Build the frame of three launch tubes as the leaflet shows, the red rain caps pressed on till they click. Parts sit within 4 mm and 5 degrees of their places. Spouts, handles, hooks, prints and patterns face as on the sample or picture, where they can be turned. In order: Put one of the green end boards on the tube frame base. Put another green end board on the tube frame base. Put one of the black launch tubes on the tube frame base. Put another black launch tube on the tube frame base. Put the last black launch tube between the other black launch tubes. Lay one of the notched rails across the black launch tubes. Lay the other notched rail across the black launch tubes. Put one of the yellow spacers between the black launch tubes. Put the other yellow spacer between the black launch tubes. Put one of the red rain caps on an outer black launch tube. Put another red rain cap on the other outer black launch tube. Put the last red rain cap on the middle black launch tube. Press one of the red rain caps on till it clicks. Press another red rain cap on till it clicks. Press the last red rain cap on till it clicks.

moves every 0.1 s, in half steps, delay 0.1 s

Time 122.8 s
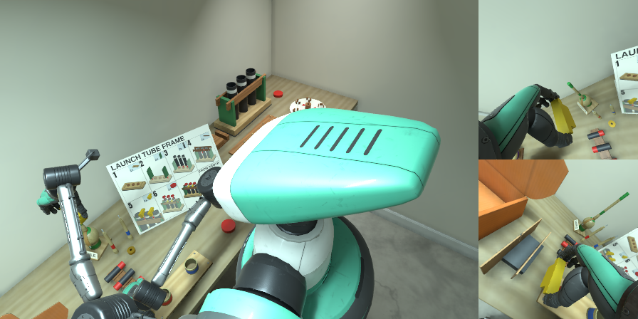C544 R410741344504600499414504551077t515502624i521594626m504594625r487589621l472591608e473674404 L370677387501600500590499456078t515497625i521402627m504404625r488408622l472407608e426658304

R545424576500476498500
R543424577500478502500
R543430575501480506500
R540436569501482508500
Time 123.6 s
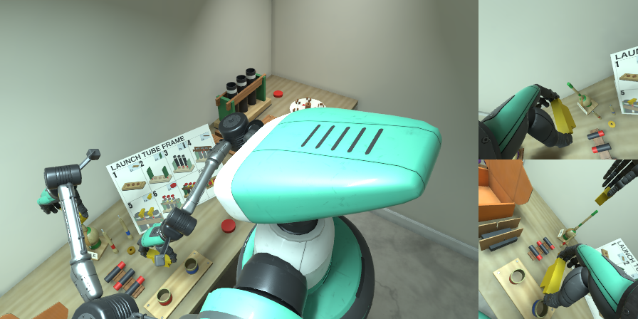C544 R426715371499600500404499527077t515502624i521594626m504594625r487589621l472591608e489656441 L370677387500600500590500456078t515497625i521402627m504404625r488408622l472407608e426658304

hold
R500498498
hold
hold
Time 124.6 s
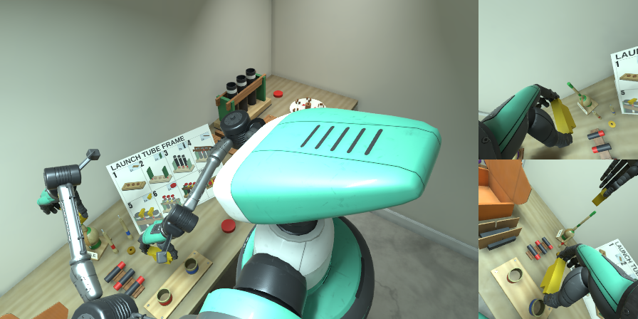C544 R426715372499600501403498526077t515502624i521594626m504594625r487589621l472591608e490656442 L370677387500600500590500456078t515497625i521402627m504404625r488408622l472407608e426658304

hold
hold
B500498500
B499494499
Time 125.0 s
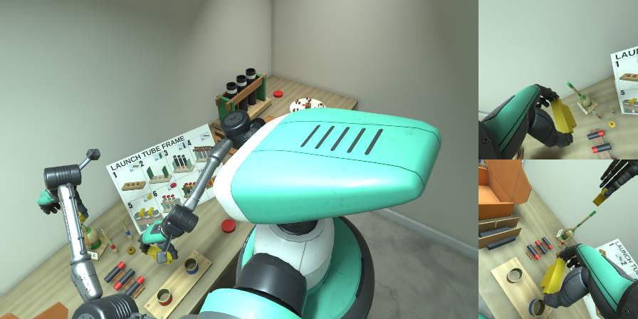C544 R426715372499600501403498526077t515502624i521594626m504594625r487589621l472591608e489656441 L370677387500600500590500456078t516496625i520403626m504404625r488408622l472407608e426658304

B499488499
B498482498
Lt499489500i501503501 B498475497
B497469496
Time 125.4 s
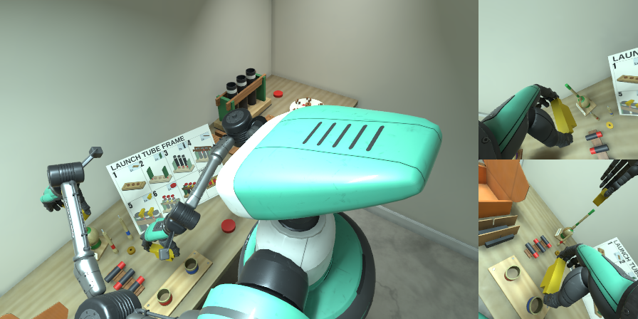C544 R428715376499600502404498526077t515502624i521594626m504594625r487589621l472591608e492656445 L372677390501600500590500456078t516496625i520403626m504404625r488408622l472407608e428658308

B497464496
Lt498487500i500504500m500509500r500501500l501500500 B497460495
B497455494
B496451494
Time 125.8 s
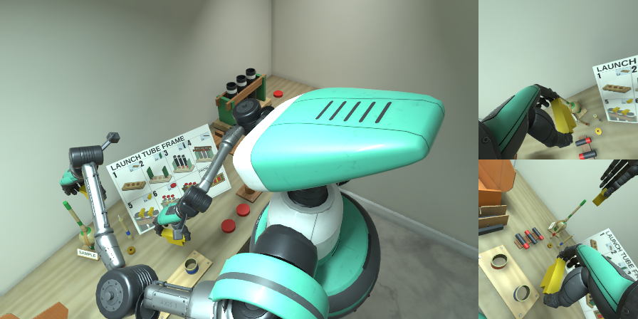C544 R435715390499600501404498528077t515502624i521594626m504594625r487589621l472591608e500656458 L379677405501600500589500455078t515497625i521403626m504404625r488408622l473407608e434658322

B495447494
B495445493
B495443493
B495442493
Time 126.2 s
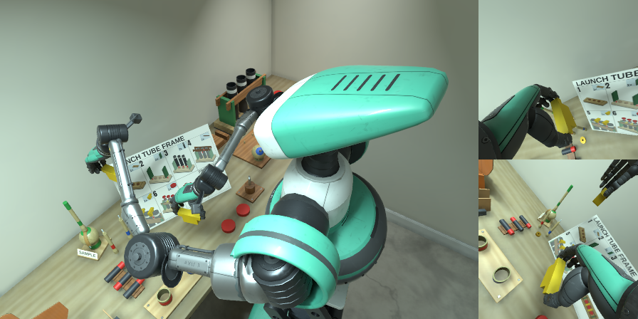C544 R446715411499600501404498529077t515502624i521594626m504594625r487589621l472591608e512656478 L390677427501600500588500453078t514496625i521403626m504404625r488408622l473407608e444658342

B495441493
Lt501487500l499500500 B495441493
B495442493
B495444493
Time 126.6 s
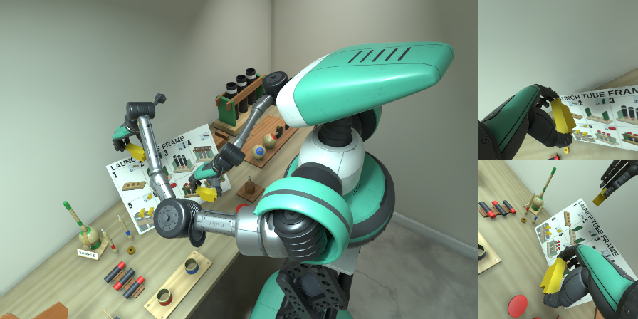C544 R459715434499600501405498531077t515502624i521594626m504594625r487589621l472591608e526656500 L403677451500600500587500451078t515496625i521403626m504404625r488408622l473407608e455658366

B495446493
B495449494
B496453494
B496457495
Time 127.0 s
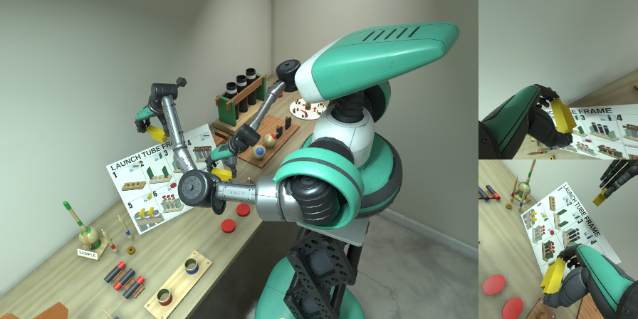C544 R473715458499600501406498533077t515502624i521594626m504594625r487589621l472591608e542656524 L418677476500600500586500449078t515496625i521403626m504404625r488408622l473409609e468658391

B497462495
B497467496
B498473497
R497500496500500500500 B498479498
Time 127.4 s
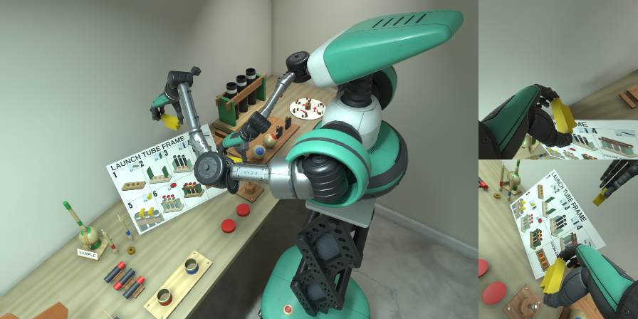C544 R481715472499600501406498535077t515502624i521594626m504594625r487589621l472591608e551656536 L427677491500600500586500448078t515496625i521403626m504404625r488408622l473409608e475658405

Ri501491501m499494500 B499485498
B499492498
R499498496 B500496499
B500494499
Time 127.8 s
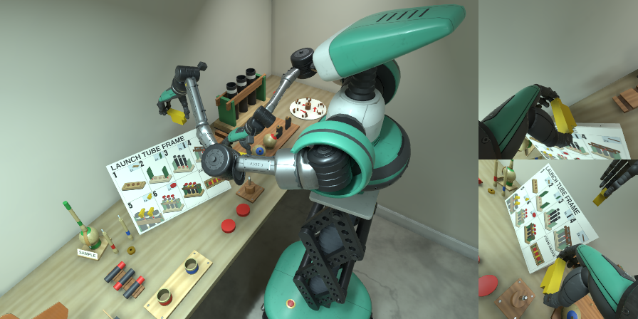C544 R484715477498600501406498535077t515501624i522594626m504594625r487589621l472591608e554656540 L430677497500600500585500448078t515496625i521403626m504404625r488408622l473409608e478658408

Lt499487500i500504501 B501485497
B501476494
B501468492
B501461490
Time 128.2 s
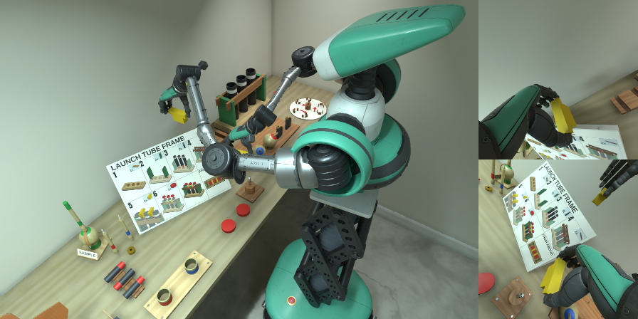C544 R486714480499600502407498536077t515501624i522594626m504594625r487589621l472591608e557656545 L431677500501600501585500447078t515496625i521403626m504404625r488408622l473409608e480658414

B502454488
B502449487
B502446486
B502443485
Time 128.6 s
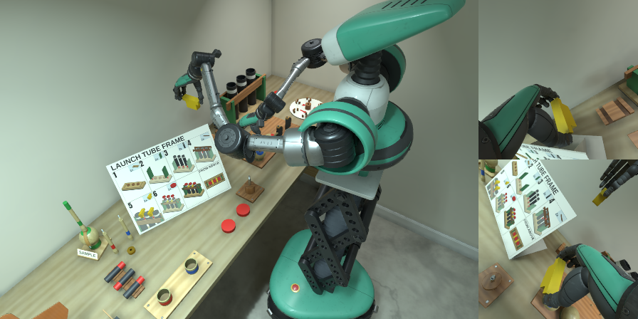C544 R496714501499600501408498539077t515501624i522593626m504594625r487589621l472591608e569656561 L443677523501600500583500444078t515496625i521403626m504404625r488408622l473409608e487658433

B502440485
B502439485
B501440485
B501442485
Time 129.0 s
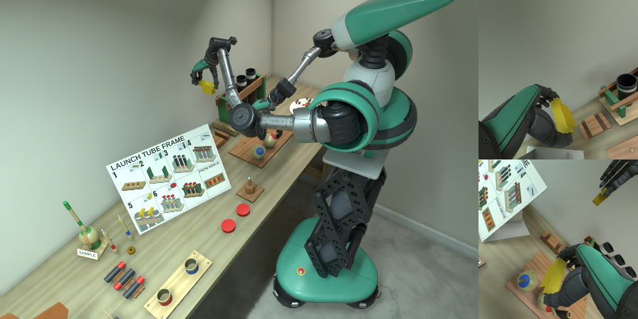C544 R510715526499600501410498543077t515501624i522593626m504594625r487589621l472591608e585656583 L457677550501600500581500441078t515496625i521403626m504404625r488408622l473409608e498658459

B502445486
B502450487
B502455488
B501461490
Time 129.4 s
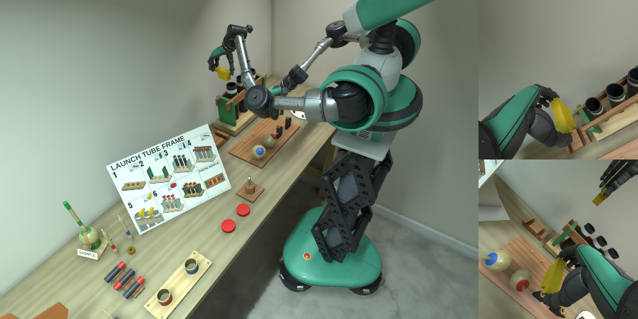C544 R526715552499600501412498547077t515501624i522593626m504594625r487589621l472591608e605656607 L474677578500600500578500437078t515496625i521403626m504404625r488408622l473409608e512658487

Rt501514501i499492501 B501468492
B501477494
B501485496
B500493498
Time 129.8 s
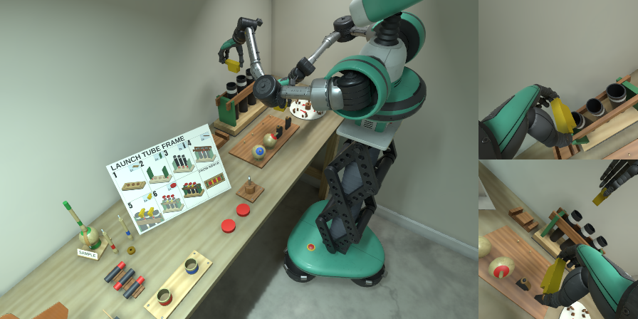C544 R534715564499600501413498549077t515501625i521594626m503594625r487589621l472591608e612656615 L483677591500600499577500436078t515496625i521403626m504404625r488408622l473409608e516658496

hold
hold
hold
hold
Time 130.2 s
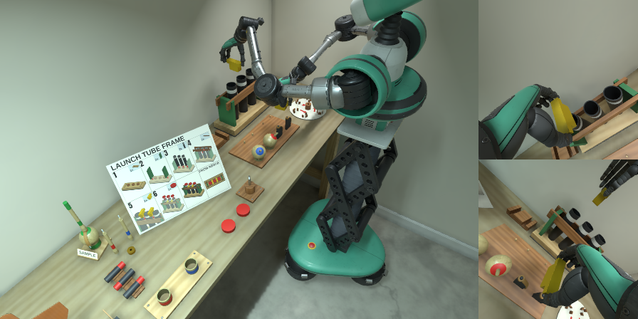C544 R534715564499600501413498549077t515501625i521594626m503594625r487589621l472591608e613656616 L483677592500600500576500435078t515496625i521403626m504404625r488408622l473409608e517658498

hold
hold
hold
hold
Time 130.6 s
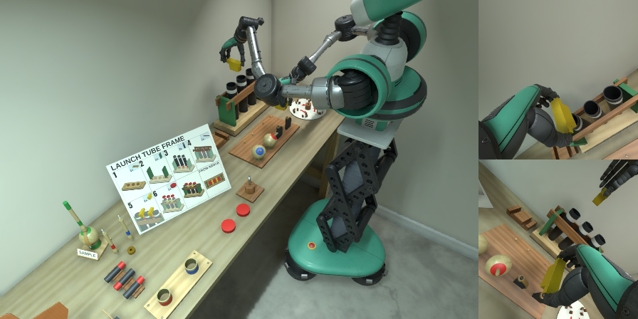C544 R535715565499600501413498549077t516501625i521594626m503594625r487589621l472591608e613656616 L484677592500600500576500435078t515496625i521403626m504404625r488408622l473409608e517658498

L501516504500498500500
Rt499514501 L502534514498496502500
L504554526497496505500
L502560530497496505500
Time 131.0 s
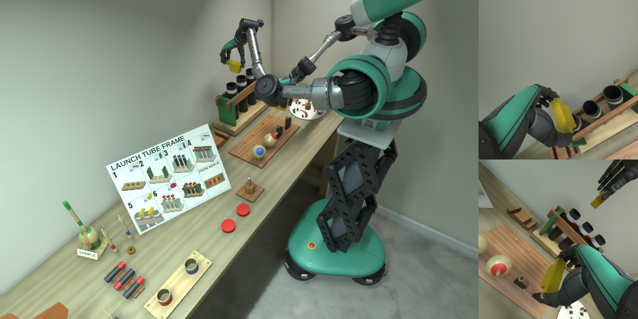C544 R534714564499600501413498549077t515501625i521594626m503594625r487589621l472591608e613656616 L483681593500600499577500436078t515496625i521403626m504404625r488408622l473409608e518659499

L502558526497496505500
L501546518497496505500
L501524510
hold
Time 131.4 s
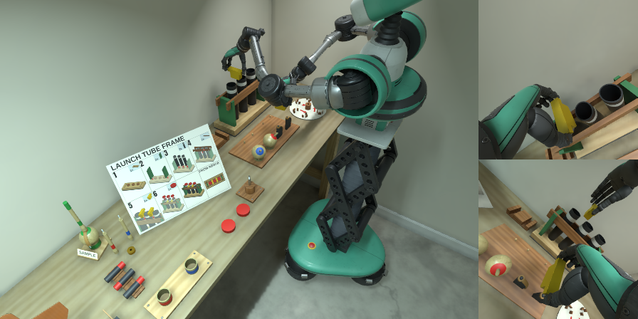C544 R534715565499600501413498549077t515501625i521594626m503594625r487589621l472591608e613656616 L484692599497600497579500439078t515496625i521403626m504404625r488408622l473409608e522662503

L500498500
hold
hold
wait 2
L500506498500498500500
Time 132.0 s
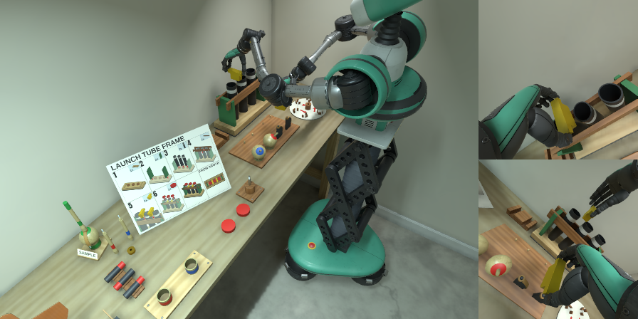C544 R534715565499600501413498549077t515501625i521594626m503594625r487589621l472591608e613656616 L484693599497600496579501439078t515496625i521403626m504404625r488408622l473409608e522662504

L500514498
L500528498
L500536498502500500500
L500544498
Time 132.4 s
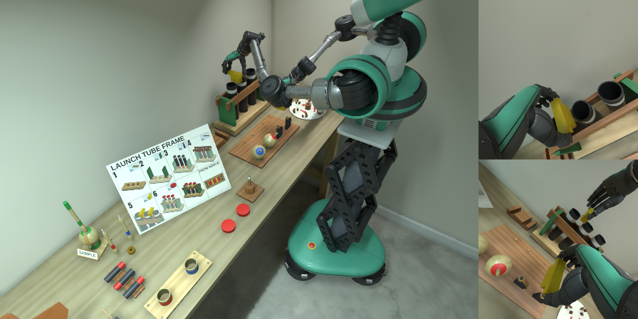C544 R534715565499600501413498549077t515501625i521594626m503594625r487589621l472591608e613656616 L484697599497600496580501439078t515496625i521403626m504404625r488408622l473409608e523663504

L500542500
L500540500
L500534500
L500526500
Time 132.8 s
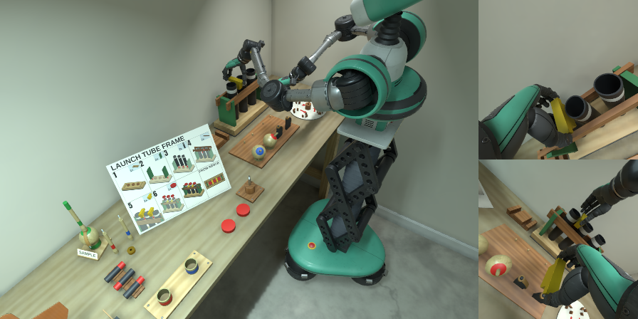C544 R534715565499600501413498549077t515501625i521594626m503594625r487589621l472591608e613656616 L483706599497600497579501439078t515496625i521403626m504404625r488408622l473409608e524667503

L502520500
L502514500
L500510500
L500504500
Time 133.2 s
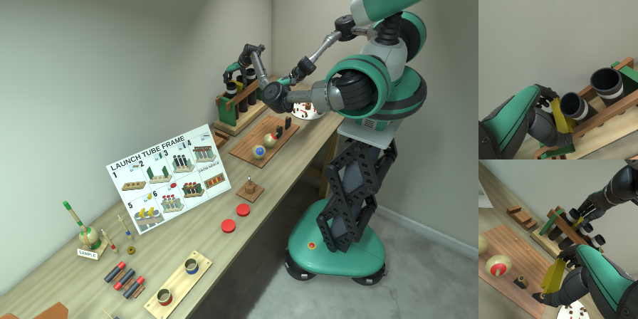C544 R534715565499600501413498549077t515501625i521594626m503594625r487589621l472591608e613656616 L484710599497600497579501439078t515496625i521403626m504404625r488408622l473409608e525669502

hold
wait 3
L500502500
L500506500
L500512500
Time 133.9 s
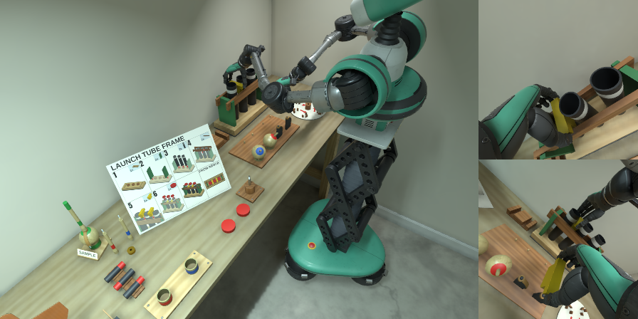C544 R534715565499600501413498549077t515501625i521594626m503594625r487589621l472591608e613656616 L484711599497600497579501439078t515496625i521403626m504404625r488408622l473409608e525670502

L500516500
L500518500
L500516500
L500512498
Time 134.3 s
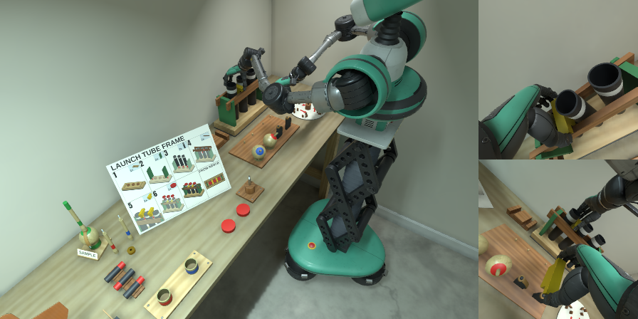C544 R534715565499600501413498549077t515501625i521594626m503594625r487589621l472591608e613656616 L483714599497600497579501439078t515496625i521403626m504404625r488408622l473409608e525671502

L502508500t499491500i500503500m500507500
L502506500t500497500i500501500m500502500l500499500
L500504500t500501500i500499500m500499500r500499500
Li500498500m500499500r500498500
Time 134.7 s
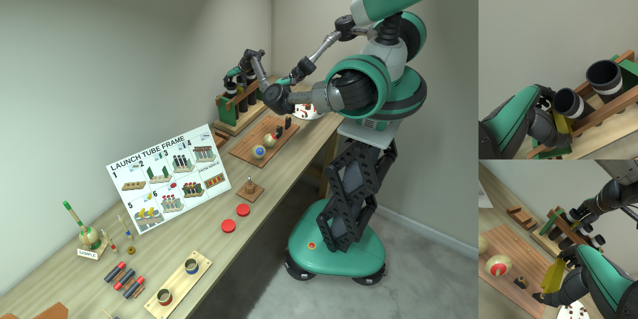C544 R534714564499600501413498549077t515501625i521594626m503594625r487589621l472591608e613656616 L484716599497600497579501439079t515497624i521403626m504404625r488408622l473408608e526671502

R500498502 L500500500t500501500i500498500m500498500r500497500l500498499
R499492518 L502490500t500502500i500498500m500498500r500497500l500497499
R497482537 L502476500t500506500i500496499m500495500r500494500l500494498e493490495
R497470563498502500500 L500460498t500508500m500497500r500493500l500493497e489484495
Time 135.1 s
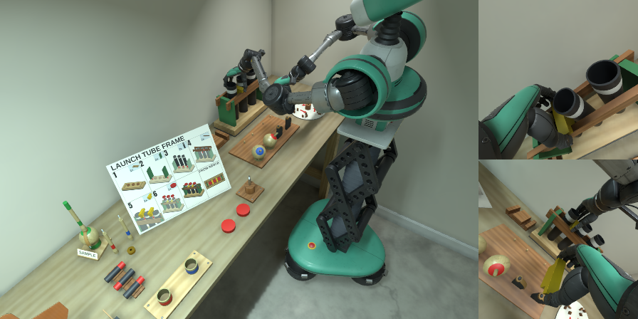C544 R534714567499600501413498549077t515501625i521594626m503594625r487589621l472591608e614656617 L484715599497600497579501439084t515500624i521400626m504401625r488405622l472405607e526671502

R493458580 L500448498i500498500m500499500e489482493
R487448593498502500500 L496442486502502502500i500501500e482486484
R481442594498502500500 L488440473504504501500
R470438589498504500500 L474440447508506501500i500502500
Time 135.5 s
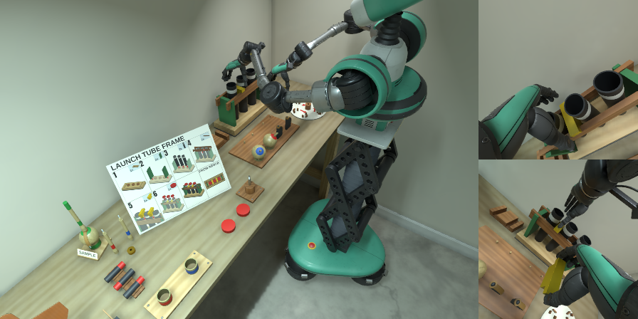C544 R532705584499600500413499550077t514501625i521594626m503594625r487589621l472591608e623650621 L483704597496600498579502439093t515507624i521398625m504399625r488399622l472400604e523668501

R457438583500504500500 L467444426512510502500
R442444577500506500500 L463448406515512504500
R429452569500506500500 L463450398514512502500
R416466560502508500500 L467450396514512502500e476504384
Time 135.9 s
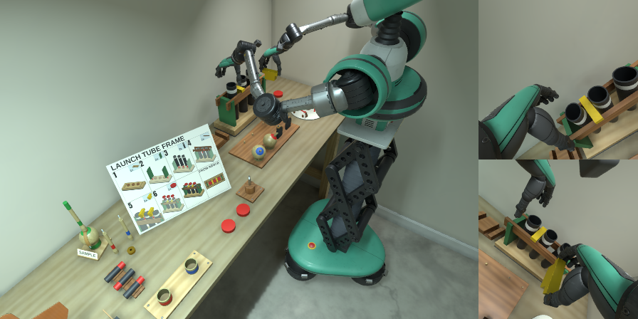C544 R523693601499600499415500553077t514501625i521594626m503594625r487589621l472591608e625644622 L477693582494600508574510434093t515507624i521400625m504399625r488399622l472399604e516670485

R406480552502510502500 L469450395514512502500
R403494542502510502500t501513500m501494500 L471454397514512502500
R408504533502508502500 L474458405512512500500
R424512523502508502500 L481466424510508501500
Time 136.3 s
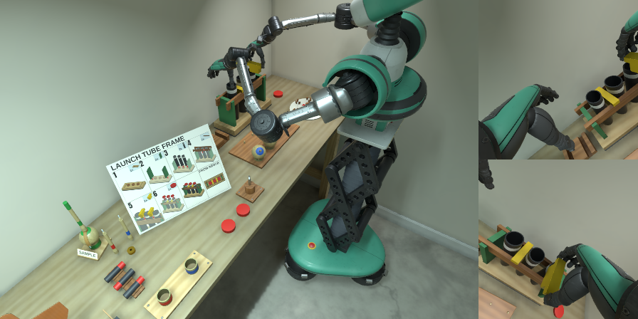C544 R504690611500600499418500558077t515501625i521594626m504594625r487589621l472591608e611643617 L470683562493598518568518429093t515507624i521400625m504399625r488399622l472399604e512670462

R445512514502506502500 L488476445506506499500
R473508508 L494488471
hold
L502498502500500500500
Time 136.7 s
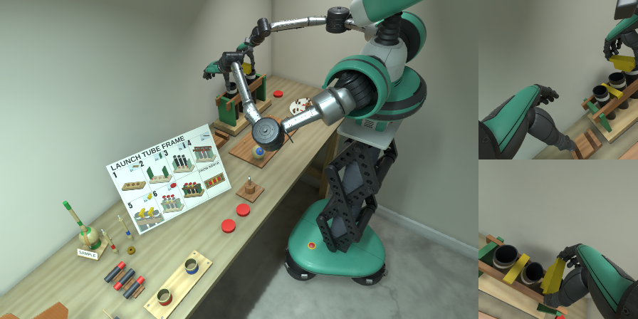C544 R494691614499600500420500560077t515501625i521594626m504594625r487589621l472591608e600644610 L468679552494597522566521427093t515507624i521400625m504399625r488399622l472399604e513669450

hold
R500500498
hold
hold
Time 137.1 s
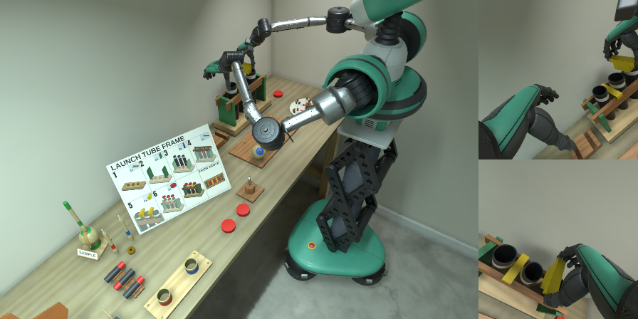C544 R494692614499600500420499560077t515501625i521594626m504594625r487589621l472591608e600644610 L468679552494597522566521427093t515507624i521400625m504399625r488399622l472399604e513669450

hold
hold
hold
hold
hold
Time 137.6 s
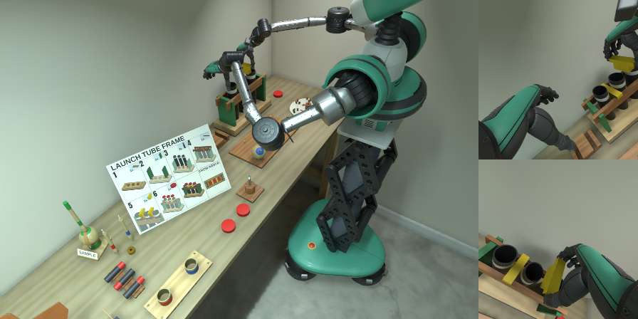C544 R494692614499600500420499560077t515501625i521593626m504594625r487589621l472591608e600644610 L468679552494597522566521428093t515507624i521400625m504399625r488399622l472399604e513669450

hold
R500498500
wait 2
R502506500
R502514502498502500500
R502528502
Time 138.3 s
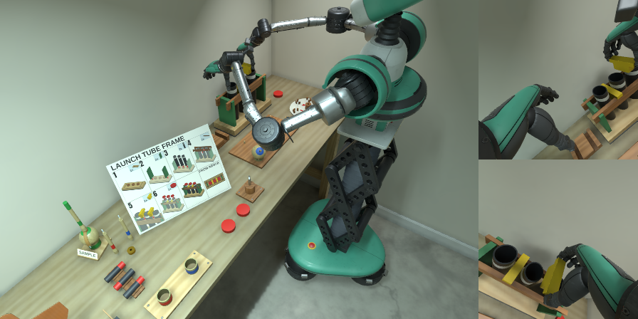C544 R494692614499600500420499560077t515501625i521593626m504594625r487589621l472591608e600644610 L468679552494597522566521428093t515507624i521400625m504399625r488399622l472399604e513669450

R502536502
R500542500
R500542500
R502538500
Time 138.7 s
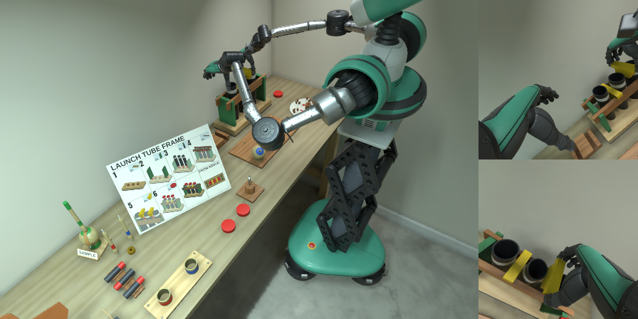C544 R494700614499600499421499561077t515501625i521593626m504594625r487589621l472591608e600647610 L468679552494597522566521428093t515507624i521400625m504399625r488399622l472399604e513669450

R502532500
R500524500
R500520498
R500514500
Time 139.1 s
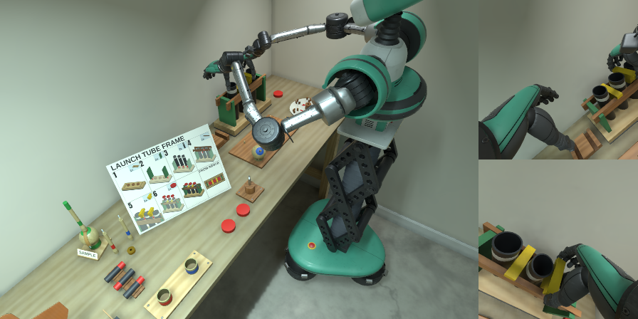C544 R495706614499600499421499561077t515501625i521593626m504594625r487589621l472591608e600650609 L468679552494597522566521428093t515507624i521400625m504399625r488399622l472399604e513669450

R500510500
hold
hold
hold
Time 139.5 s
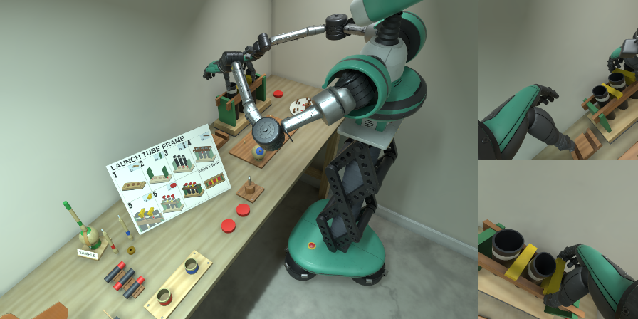C544 R494708614499600499421499561077t515501625i521594626m504594625r487589621l472591608e599651609 L468679552494597522566521428093t515507624i521400625m504399625r488399622l472399604e513669450

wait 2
R502502500
R502506500
R502512500
R500516500
R500518500
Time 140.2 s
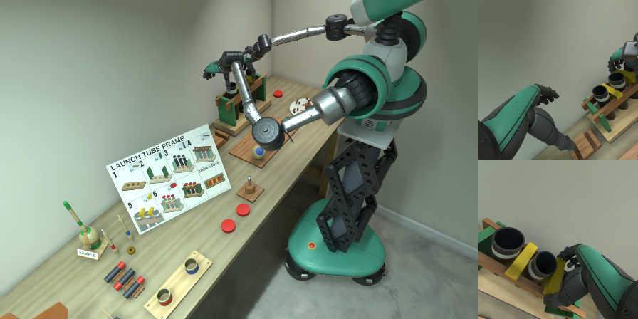C544 R495710614499600499421499561077t515501625i521594626m504594625r487589621l472591608e600651609 L468679552494597522566521428093t515507624i521400625m504399625r488399622l472399604e513669450

R500516500
R502512500
R502510500t501510500i499494500m500496500
Rt500503500i500498500m500499500
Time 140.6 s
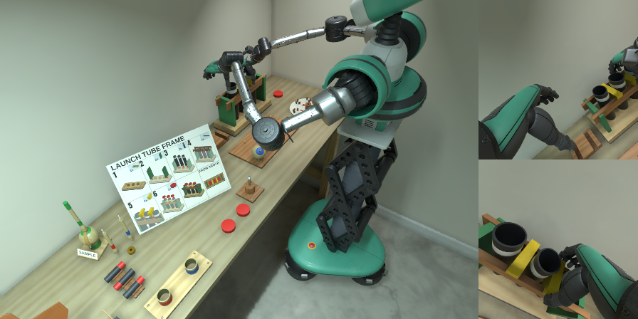C544 R495713614499600499421499561077t515501625i521594626m504594625r487589621l472591608e599653608 L468679552494597522566521428093t515507624i521400625m504399625r488399622l472399604e513669450

R500504500t500499500i500501500m500501500r500501500
Rt500499500m500501500r500502500l500502500
Rt500498500i500502500m500502500r500503500l500501500
R502488500t500498500i500502500m500503500r500503500l500502499
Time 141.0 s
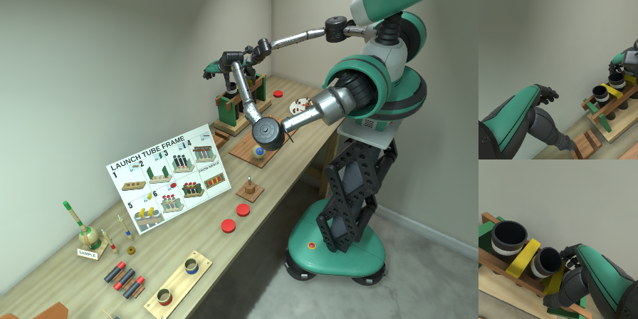C544 R495714614499600499421499561082t515499624i521595626m504596625r487591621l472592608e599653608 L468679552494597522566521428093t515507624i521400625m504399625r488399622l472399604e513669450

R500476500t500495500i500505500m500505500r500507500l500505498
R500460500t500495500r500510500l500509496
R502450502
R510448513504498499500
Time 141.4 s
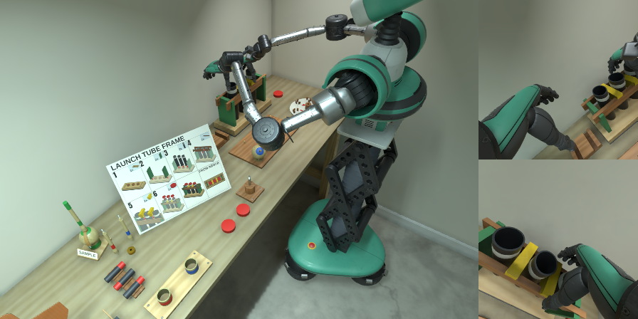C544 R495709614499600499421499561092t515494624i521600626m504600625r487599622l472599605e600651609 L468679552494597522566521428093t515507624i521400625m504399625r488399622l472399604e513669450

R520456527510498499500t500504500i500498500m500497500r500496500l500497501
R537472547516498496500t500510500i500492500m500491500r500490500l500492504
R550488566521498493500t500504500i500495500m500499500r500495500l500496502
R560508580525498492500t500506501m500499500r500496500l500497502
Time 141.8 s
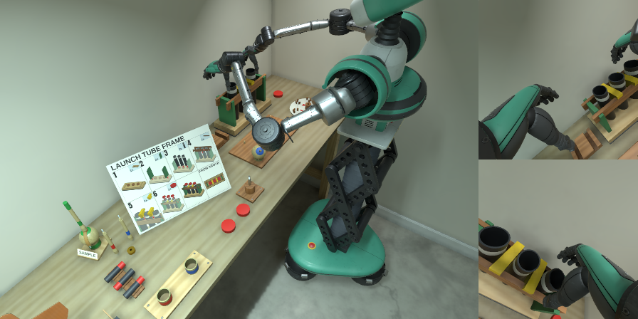C544 R500701622501600508420496560080t515500624i521595626m504595625r487594622l472595607e604647612 L468679552494597522566521428093t515507624i521400625m504399625r488399622l472399604e513669450

R563524586525496492500t500502500m500498500r500498500l500498501
R562538584523492491500t500504500i500497500m500495500r500496500l500497501
R562552578521488489500m500495500
R560566566517486490500i500497500m500496500
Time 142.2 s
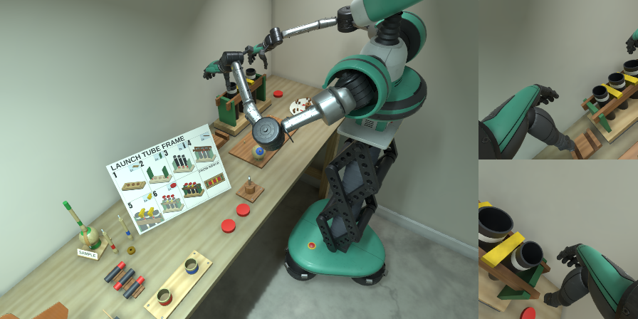C544 R513706639506597525417491555074t515504625i521593626m504593625r487591621l472592608e614647618 L468679552494597522566521428093t515507624i521400625m504399625r488399622l472399604e513669450

R560580556511484490500i500501500m500499500
R560588542507480491500t500506500i500498500m500499500
R561594530505476491500t500500499i500499500m500499500
R559598520501472494500t500502500i500499500
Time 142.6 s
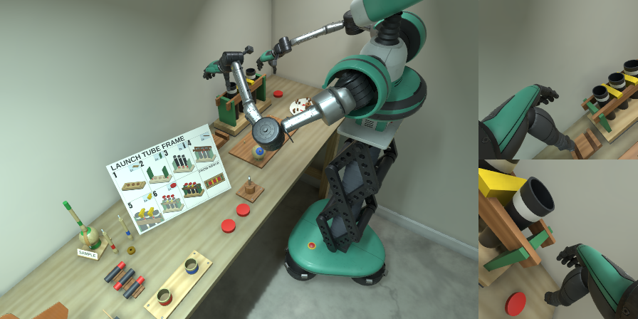C544 R525723650509594533410493543069t515507625i521591626m504590625r487590622l472592608e623651621 L468679552494597522566521428093t515507624i521400625m504399625r488399622l472399604e513669450

R559600514497468494500t500497500i500499500l500499501
R552598509493468495500
R545592506491470495500l500499500
R533576503494474497500l500501500
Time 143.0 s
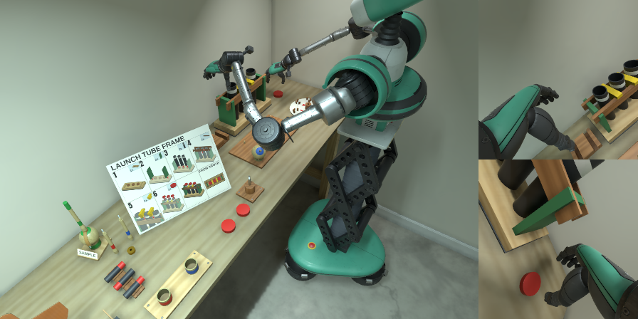C544 R538746653505595532402498520070t515505624i521590626m504589625r487590622l473589609e631658622 L468679552494597522566521428093t515507624i521400625m504399625r488399622l472399604e513669450

R520554501496482499500
R508528499498490500500
hold
hold
